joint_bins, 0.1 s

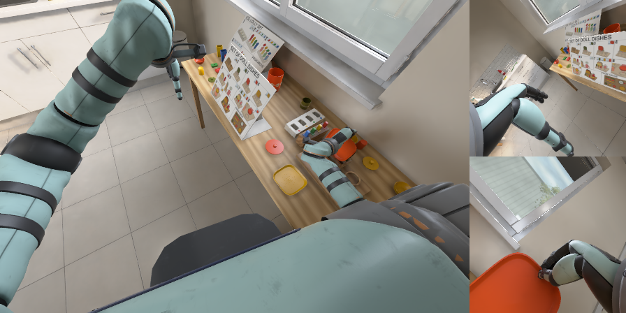R joints -7 29 0 94 -33 -98 125, 329 -600 192, 11 -81 -58, 10 -57 82, 0, tips 13 35 104, 17 42 104, 4 42 104. L joints 74 17 -40 92 83 -136 111, 522 -13 426, 0 0 -100, -100 0 0, 81, tips 13 10 103, 18 -89 104, 3 -89 105. Torso joints 323. Base. Camera 85 -25 727, 48 -18 -86, -33 -94 2

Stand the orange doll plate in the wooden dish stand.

129 127 126 122 126 129 132 0 128 128 128 128 128 128 128 128 128 128 128 128 128 128 128 128 255 128 128 128 128 128 128 128 128 128 128 128 128 128
